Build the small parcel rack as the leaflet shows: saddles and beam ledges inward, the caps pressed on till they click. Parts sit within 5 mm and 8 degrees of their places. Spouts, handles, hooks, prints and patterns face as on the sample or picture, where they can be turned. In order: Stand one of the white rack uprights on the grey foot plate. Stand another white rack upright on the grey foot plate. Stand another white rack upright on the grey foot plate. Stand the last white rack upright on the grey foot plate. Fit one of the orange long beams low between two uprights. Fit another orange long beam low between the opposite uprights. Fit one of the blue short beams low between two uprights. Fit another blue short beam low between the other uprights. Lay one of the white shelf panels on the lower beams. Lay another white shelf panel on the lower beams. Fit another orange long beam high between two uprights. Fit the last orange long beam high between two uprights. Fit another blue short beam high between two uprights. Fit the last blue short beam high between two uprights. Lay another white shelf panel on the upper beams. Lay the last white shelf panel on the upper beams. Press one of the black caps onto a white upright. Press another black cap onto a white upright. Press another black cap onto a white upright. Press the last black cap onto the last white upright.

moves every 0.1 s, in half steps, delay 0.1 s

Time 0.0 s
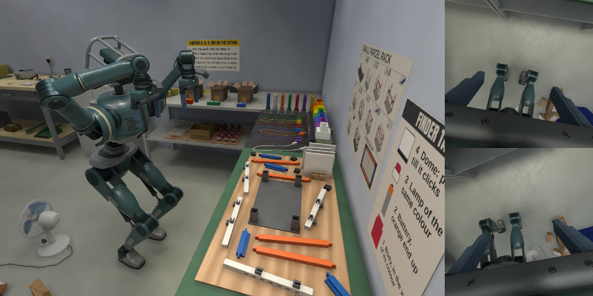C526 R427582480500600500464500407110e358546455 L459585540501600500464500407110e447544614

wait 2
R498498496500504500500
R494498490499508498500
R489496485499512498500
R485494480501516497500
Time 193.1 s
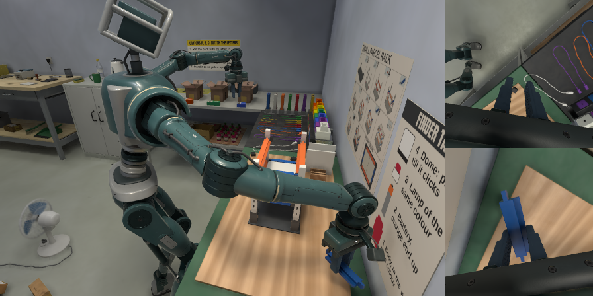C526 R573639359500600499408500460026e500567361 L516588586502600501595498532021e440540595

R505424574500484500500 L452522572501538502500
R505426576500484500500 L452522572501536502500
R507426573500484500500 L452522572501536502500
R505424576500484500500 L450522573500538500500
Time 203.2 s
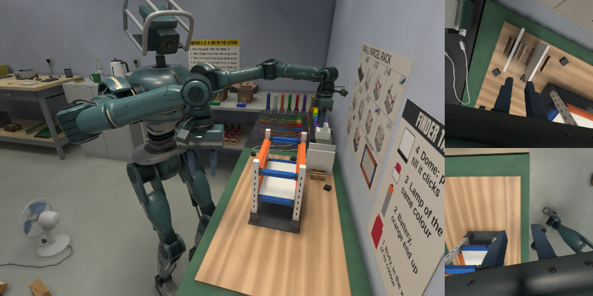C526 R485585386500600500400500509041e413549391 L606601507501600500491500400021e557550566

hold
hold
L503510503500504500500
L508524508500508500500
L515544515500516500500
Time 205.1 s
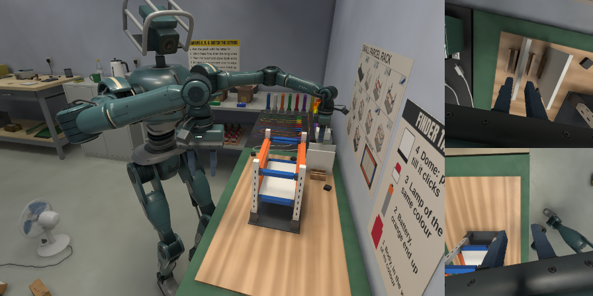C526 R485585386500600500400500509041e413549391 L612623513501600499470500405021e557558565

L500536500
L500534500
L500528500
L500518500
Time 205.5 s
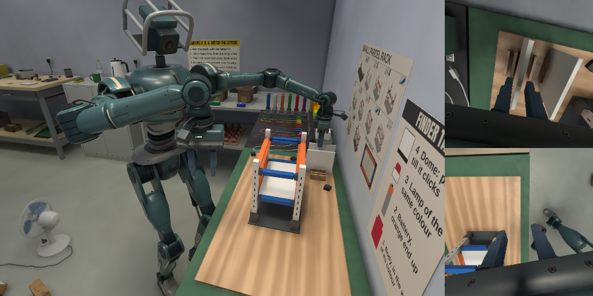C526 R485585386500600500400500509041e413549391 L612630513500600500470500405021e558560564

L500508500
hold
hold
L500500500499500498479
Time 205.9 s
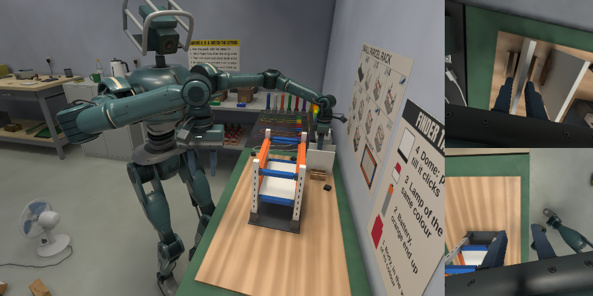C526 R485585386500600500400500509041e413549391 L612632513501600500469500405021e558560564

hold
L500500500
hold
hold
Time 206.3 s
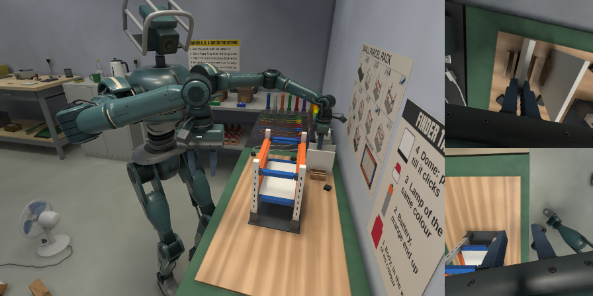C526 R485585386500600500400500509041e413549391 L612632513501600499469500405007e558560565

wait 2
L500498500
L500492500
L500480500
L500468500
L500460500
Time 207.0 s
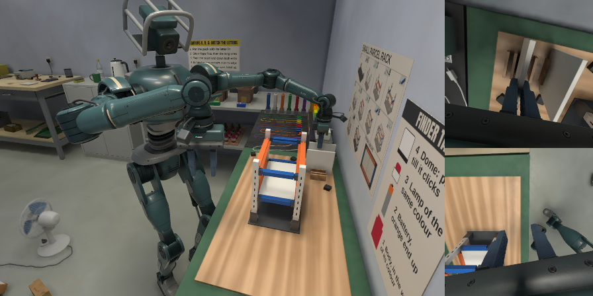C526 R485585386500600500400500509041e413549391 L612629513501600499469500405007e557559565

L500456500
L500466500
L500478500
hold
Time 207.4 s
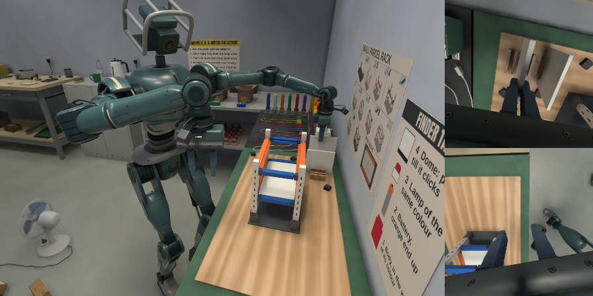C526 R485585386500600500400500509041e413549391 L612622513501600499470500405007e557557566

L499498498
hold
hold
L493486494
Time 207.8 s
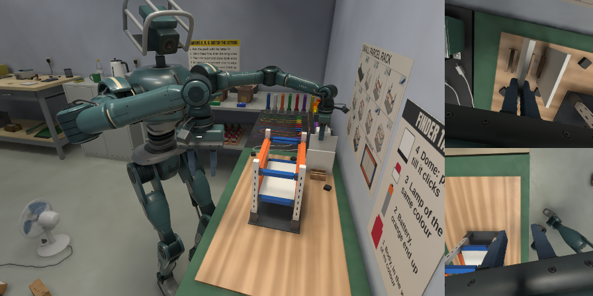C526 R485585386500600500400500509041e413549391 L612621513501600499470500405007e557557566

L486470486e500484500
L474446474498500501500e500478500
L463428463496502502500e498472501
L456414457496502502500
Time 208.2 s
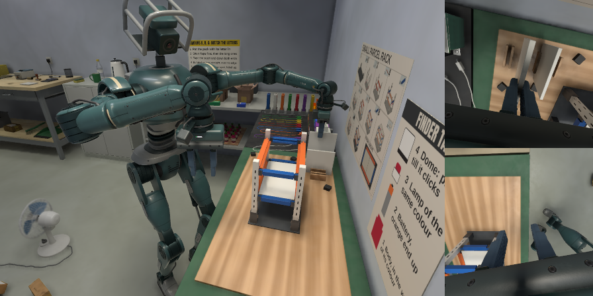C526 R485585386500600500400500509041e413549391 L608614510501600499470499405007e557554567

L453410455497500503500
L453412455495500504500
L456412456494500502500
L456412456496500502500
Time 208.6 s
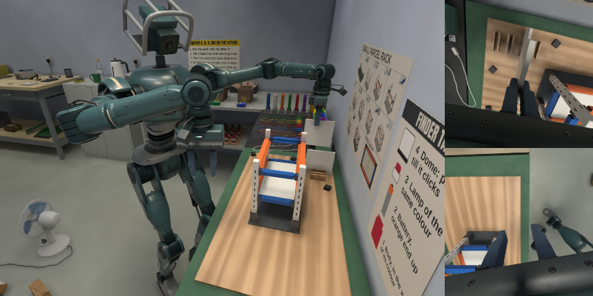C526 R485585386500600500400500509041e413549391 L598595500499600496469496405007e557548565

L456410456496500502500
L455412454494500502500
L454418452493500505500
L452432437488500507500
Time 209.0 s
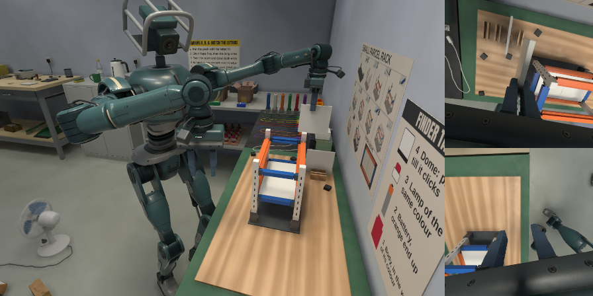C526 R485585386500600500400500509041e413549391 L587573489497600492469491405007e556539558

L451450425482500508500e497476467
L447466409474498511500e500486468
L444478402471498514500e501496467
L444490402471500514500
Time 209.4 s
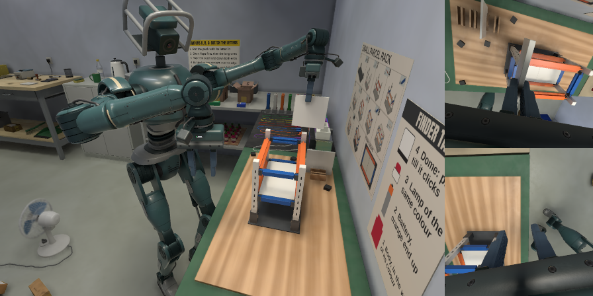C526 R485585386500600500400500509041e413549391 L577564474492597479471478407007e556536552

L442494403474500511500
L438508409483500507500
L435520417491500504500
L432530420
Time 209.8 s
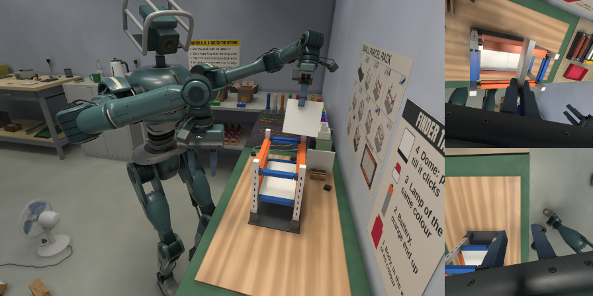C526 R485585386500600500400500509041e413549391 L564563454483591463473460412007e556537544

L434530424e491496447
L436532429
L444530439
L463530459
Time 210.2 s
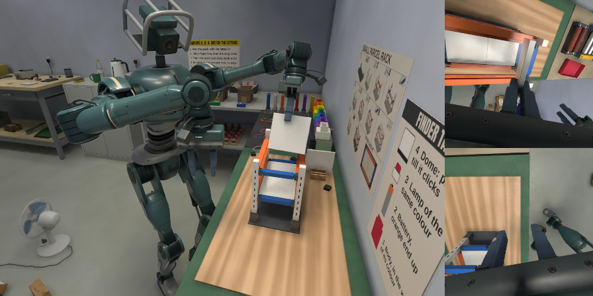C526 R485585386500600500400500509041e413549391 L549570437483591461474458413007e555537531

L482526477
L492518492
L497510499
hold
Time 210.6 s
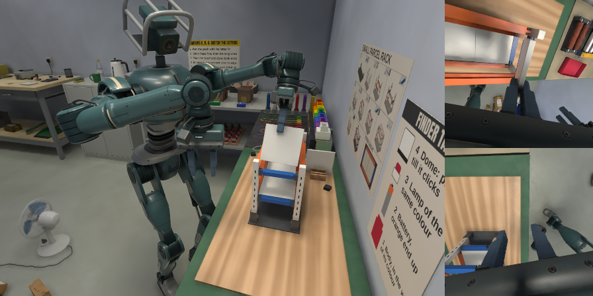C526 R485585386500600500400500509041e413549391 L543575430483591461474458413007e554539526

hold
hold
L500502500
L502504499
L501508497
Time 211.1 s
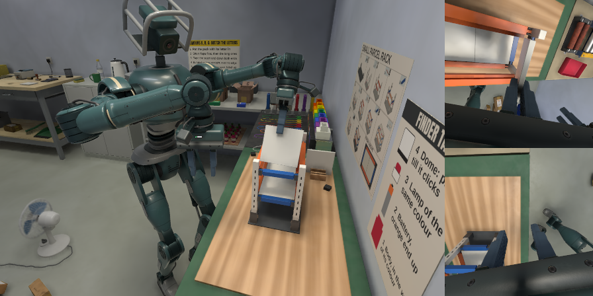C526 R485585386500600500400500509041e413549391 L543576430483590461474458413007e554540526

L501510497497500499500
L501510497
L503508497
L503506497499498498500
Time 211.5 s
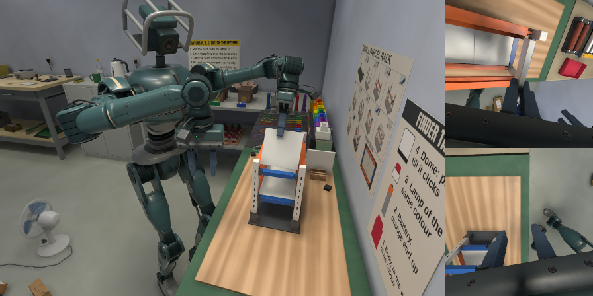C526 R485585386500600500400500509041e413549391 L544579430483590460473457414007e554541526

L499504498498498496500
L496502500498498496500
L496502500498498496500
L494504496498498496500
